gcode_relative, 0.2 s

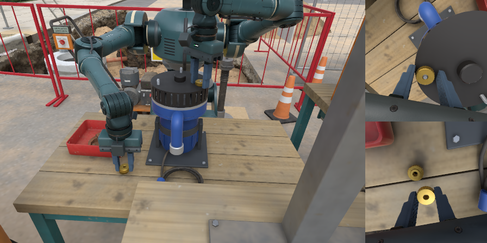R 600 -159 771, 0 -1 -100, -5 100 -1, 29. L 470 55 999, 0 -1 -100, -74 -67 1, 38. Base. Camera 1110 24 1260, -85 -2 -53, -4 100 3

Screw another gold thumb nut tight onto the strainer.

T1 G91 G1 X0.0 Y0.0 Z0.0 A0.0 B0.0 C0.0 S1.0
T2 G91 G1 X0.3 Y-0.3 Z-0.1 A0.0 B0.0 C26.1 S38.0
